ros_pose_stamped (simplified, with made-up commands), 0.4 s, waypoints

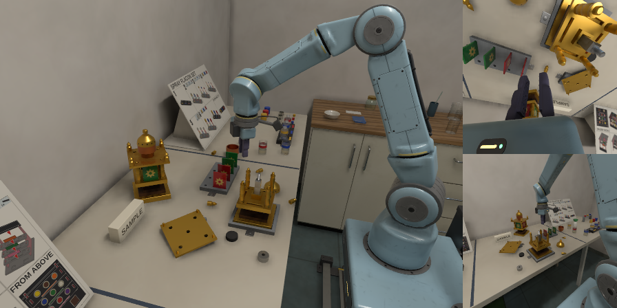R 509 -75 174, 0 -1 -100, -55 84 0, 18. Base. Camera 347 725 590, 22 -86 -46, -96 -26 3
pose: {position: {x: 0.5087, y: -0.0752, z: 0.1736}, orientation: {x: 0.287, y: -0.958, z: 0.003, w: 0.001}}
gripper: {position: 0.0176}
base: {forward: 0.0000, left: 0.0000, turn_left: 0.000}

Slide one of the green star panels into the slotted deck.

pose: {position: {x: 0.5729, y: -0.1684, z: 0.1210}, orientation: {x: 0.062, y: -0.998, z: 0.002, w: 0.002}}
gripper: {position: 0.0146}
base: {forward: 0.0000, left: 0.0002, turn_left: 0.000}
